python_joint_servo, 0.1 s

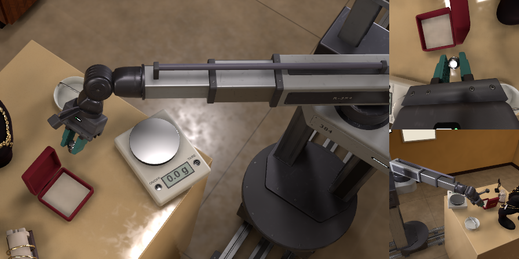R joints 53 130 130 32 -68 121, 563 -526 86, 62 0 -79, -1 -100 0, 23. Torso joints 710. Camera 963 -27 1527, -38 -18 -91, -56 82 7
arm.servo_j([0.920, 0.130, 0.130, 0.558, -1.182, 2.119])
arm.gripper.move(0.023)
torso.move(0.710)

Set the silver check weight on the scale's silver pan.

arm.servo_j([0.941, 0.104, 0.104, 0.622, -1.165, 2.072])
arm.gripper.move(0.000)
